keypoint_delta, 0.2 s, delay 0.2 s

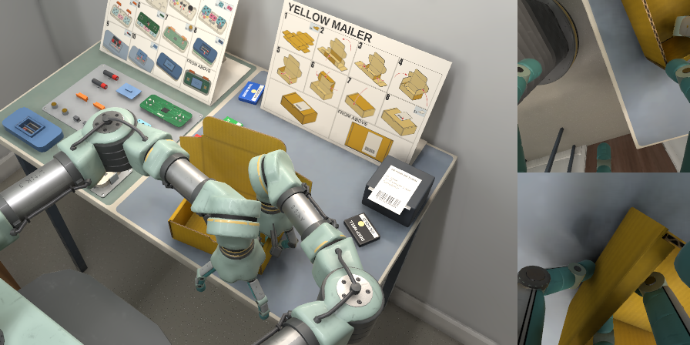R 22 995 609, -1 100 -1, -91 0 42, 3, tips 0 -17 144, 6 2 145, -4 2 146. L -36 922 479, 1 100 5, 42 -5 91, 134, tips 0 75 146, 65 -37 146, -65 -37 146. Base. Camera 1015, 0 78 63, 100 0 0

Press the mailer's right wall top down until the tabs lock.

R500500500531500486469500514t500526484i465481463m535480462 L508501513503499504499500496t500500500i500500500m500500500 B500500500
